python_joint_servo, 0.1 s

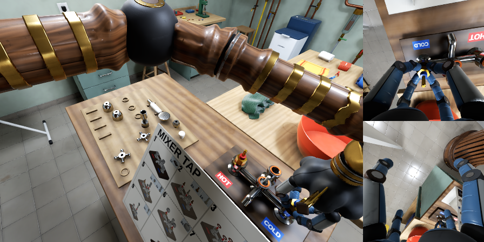R joints -37 104 81 117 74 92 8, 557 -416 322, 0 0 -100, 0 100 0, 195, tips 0 -110 179, 109 0 179, 0 109 179, -109 0 179. L joints 20 90 -101 73 -87 79 -166, 798 50 105, 0 -1 -100, -77 64 0, 27, tips 0 24 180, 21 0 179, 1 -23 179, -23 0 179. Torso joints 354. Base. Camera 439 43 569, 32 62 -71, 91 -41 4
right.servo_j([-0.643, 1.807, 1.409, 2.045, 1.290, 1.601, 0.144])
right.gripper.move(0.195)
right.move_thumb(0.000, -0.110, 0.179)
right.move_index(0.109, 0.000, 0.179)
right.move_middle(0.000, 0.109, 0.179)
right.move_ring(-0.109, 0.000, 0.179)
left.servo_j([0.341, 1.570, -1.759, 1.275, -1.515, 1.383, -2.902])
left.gripper.move(0.027)
left.move_thumb(0.000, 0.024, 0.180)
left.move_index(0.021, 0.000, 0.179)
left.move_middle(0.001, -0.023, 0.179)
left.move_ring(-0.023, 0.000, 0.179)
torso.move(0.354)
base.move(0.000, 0.000, 0.000)

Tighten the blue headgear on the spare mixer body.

left.servo_j([0.342, 1.571, -1.760, 1.275, -1.513, 1.382, -2.815])
left.move_thumb(0.000, 0.025, 0.180)
left.move_index(0.022, 0.000, 0.179)
left.move_middle(0.001, -0.024, 0.179)
left.move_ring(-0.024, 0.000, 0.179)
